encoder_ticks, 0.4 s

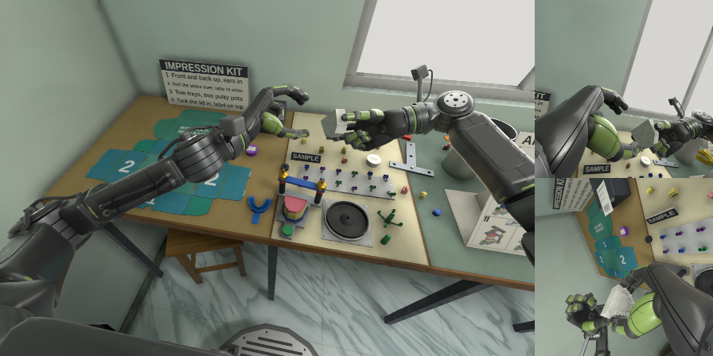R joints 65 34 -56 66 132 -77 72, 533 -66 242, -43 87 24, 35 40 -84, 46, tips 16 16 124, 24 78 126, 6 76 125, -10 43 56, -22 42 51. L joints 43 41 -50 126 6 -40 106, 501 14 277, 37 -85 -36, -87 -18 -46, 58, tips 15 -11 124, 24 -84 126, 6 -83 125, -10 -40 66, -22 -39 60. Torso joints 447. Base. Camera 99 13 561, 63 11 -77, 17 -98 0
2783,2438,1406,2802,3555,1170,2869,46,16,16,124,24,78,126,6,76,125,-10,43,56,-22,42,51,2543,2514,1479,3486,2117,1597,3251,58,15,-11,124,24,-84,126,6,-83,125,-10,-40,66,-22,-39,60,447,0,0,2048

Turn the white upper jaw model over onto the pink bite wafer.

2776,2415,1406,2783,3603,1192,2870,32,17,27,123,24,72,125,6,70,124,-10,43,56,-22,42,51,2533,2503,1486,3489,2099,1587,3259,58,15,-10,124,24,-84,126,6,-84,125,-10,-41,66,-21,-39,60,446,0,0,2048
